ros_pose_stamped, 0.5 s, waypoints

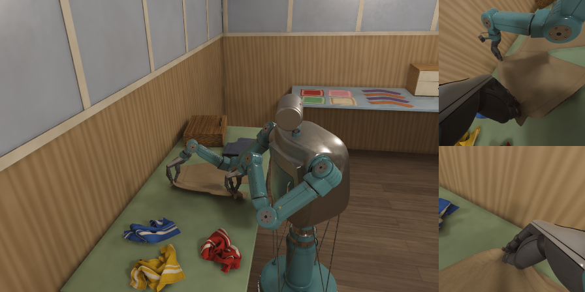R 624 -375 95, 18 37 -91, 90 -44 0, 0, tips 15 36 125, 22 49 125, 5 49 124. L 370 -92 140, 6 6 -100, -70 71 0, 0, tips 14 -36 125, 21 -49 125, 4 -51 126. Base. Camera 847 1196 1040, -28 -86 -43, -95 32 -3
right_pose: {position: {x: 0.6242, y: -0.3753, z: 0.0953}, orientation: {x: -0.829, y: -0.519, z: -0.176, w: 0.111}}
right_gripper: {position: 0.0000}
right_thumb: {thumb_x: 0.0148, thumb_y: 0.0360, thumb_z: 0.1246}
right_index: {index_x: 0.0218, index_y: 0.0492, index_z: 0.1253}
right_middle: {middle_x: 0.0054, middle_y: 0.0495, middle_z: 0.1239}
left_pose: {position: {x: 0.3696, y: -0.0920, z: 0.1399}, orientation: {x: -0.378, y: 0.925, z: 0.016, w: 0.039}}
left_gripper: {position: 0.0000}
left_thumb: {thumb_x: 0.0141, thumb_y: -0.0359, thumb_z: 0.1249}
left_index: {index_x: 0.0210, index_y: -0.0490, index_z: 0.1252}
left_middle: {middle_x: 0.0043, middle_y: -0.0506, middle_z: 0.1256}
base: {forward: 0.0000, left: 0.0000, turn_left: 0.000}

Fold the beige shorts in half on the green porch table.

right_pose: {position: {x: 0.6246, y: -0.3757, z: 0.0985}, orientation: {x: -0.828, y: -0.518, z: -0.181, w: 0.115}}
right_thumb: {thumb_x: 0.0199, thumb_y: 0.0758, thumb_z: 0.1037}
right_index: {index_x: 0.0173, index_y: 0.0232, index_z: 0.1106}
right_middle: {middle_x: 0.0050, middle_y: 0.0396, middle_z: 0.1181}
left_pose: {position: {x: 0.3688, y: -0.0930, z: 0.1442}, orientation: {x: -0.376, y: 0.926, z: 0.019, w: 0.036}}
left_thumb: {thumb_x: 0.0203, thumb_y: -0.0764, thumb_z: 0.1035}
left_index: {index_x: 0.0180, index_y: -0.0239, index_z: 0.1111}
left_middle: {middle_x: 0.0051, middle_y: -0.0368, middle_z: 0.1176}
